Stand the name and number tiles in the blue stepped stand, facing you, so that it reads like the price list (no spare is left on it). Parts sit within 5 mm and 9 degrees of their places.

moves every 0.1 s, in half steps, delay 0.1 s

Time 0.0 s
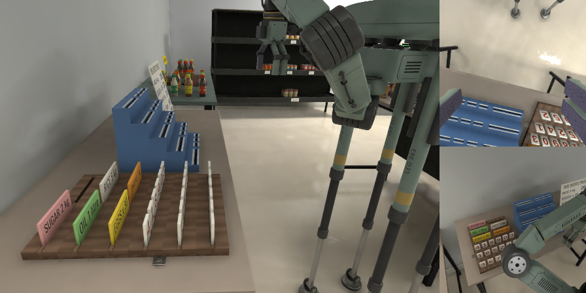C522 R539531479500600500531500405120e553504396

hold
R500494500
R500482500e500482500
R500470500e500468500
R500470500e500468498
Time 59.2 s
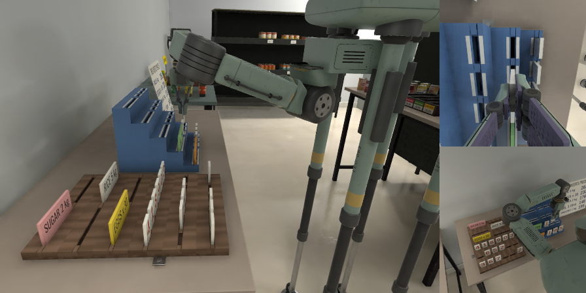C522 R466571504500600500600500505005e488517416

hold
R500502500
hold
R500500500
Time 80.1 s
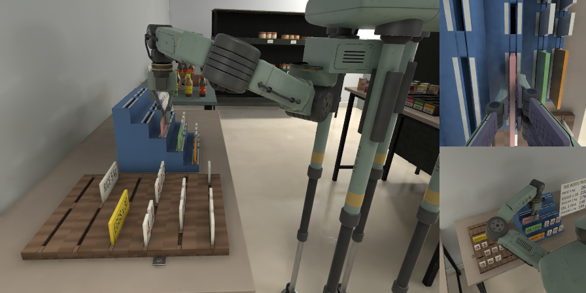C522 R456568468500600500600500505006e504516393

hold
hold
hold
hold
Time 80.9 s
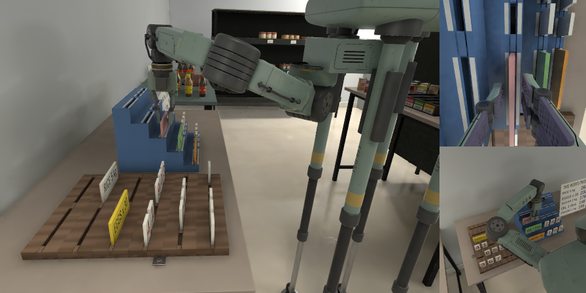C522 R456568468500600500600500505024e504516393

R503432474
R505434444
R507460413
R508492393
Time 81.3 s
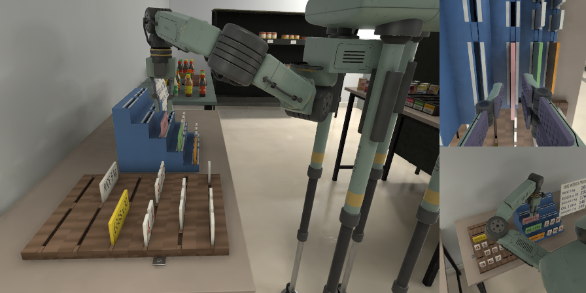C522 R456556463500600500600500505024e508512391

R508518385
R508528387
R508534387
R508534387
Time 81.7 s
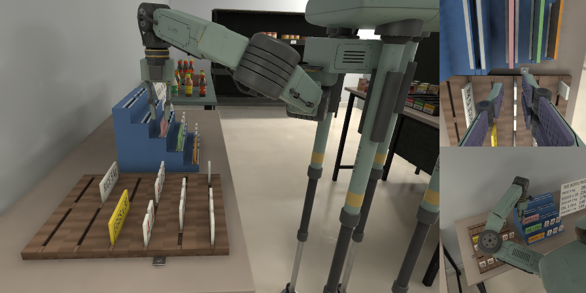C522 R458557440500600501600500505024e521517379

R510536385
R508536389e570502470
R508538387e569496476
R510534387
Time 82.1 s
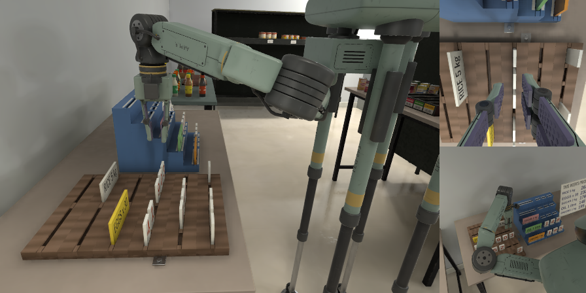C522 R459565417500600501600500505024e535523370

R510536387
R508538389
R508544391
R509552399
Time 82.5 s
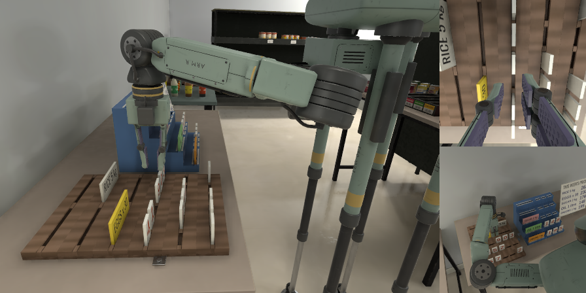C522 R461572393500600501600500505024e546527365

R504562430
R502568458
R501562482
R500548496
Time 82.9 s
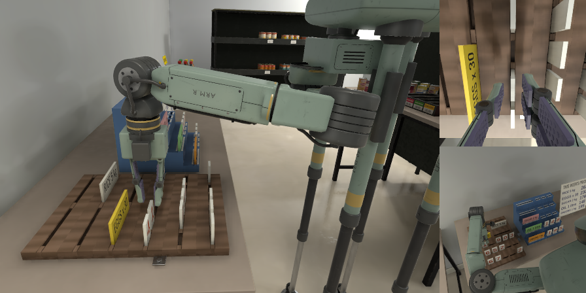C522 R463585377500600501600500505024e551534363

R500526502
hold
R500500500
hold
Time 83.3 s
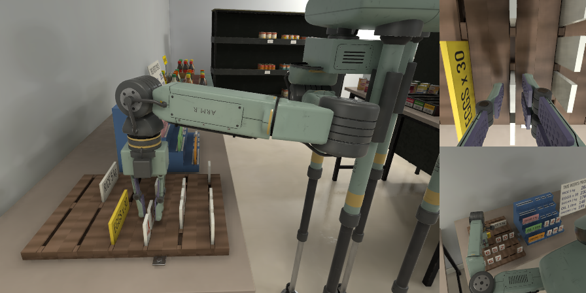C522 R463591377500600500600500505024e552537362

hold
hold
hold
R500500500500500500476
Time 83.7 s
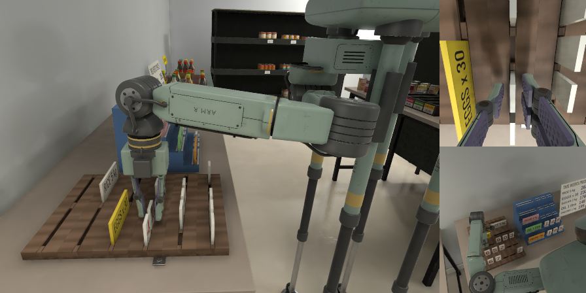C522 R463591377500600500600500505024e552537362

hold
hold
hold
hold
